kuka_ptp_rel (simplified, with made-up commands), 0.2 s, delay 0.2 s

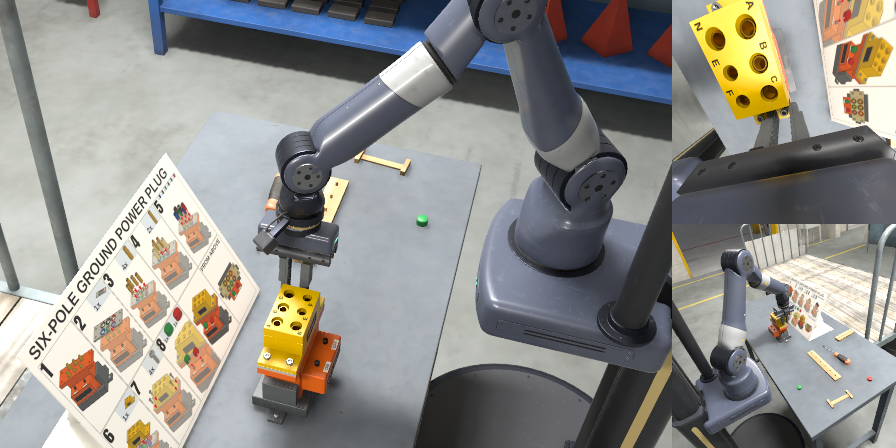R joints -32 37 89 9 50 -64, 443 269 959, 0 14 -99, 100 0 0, 18. Torso joints 541. Base. Camera 187 1100 1893, 17 -72 -68, -96 -27 4

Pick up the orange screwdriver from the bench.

PTP_REL {A1 0.42, A2 -1.74, A3 -0.20, A4 -0.46, A5 1.70, A6 2.57}
